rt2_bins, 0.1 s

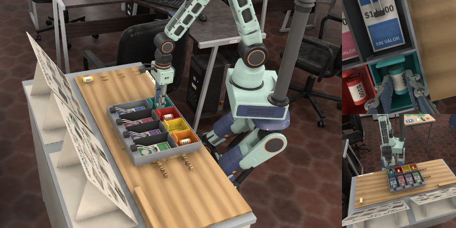R 404 98 50, 1 0 -100, 40 -92 0, 25. Base. Camera 453 1570 1103, -6 -80 -60, -100 2 7

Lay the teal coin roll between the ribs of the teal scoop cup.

0 128 128 127 128 128 128 190 128 128 128
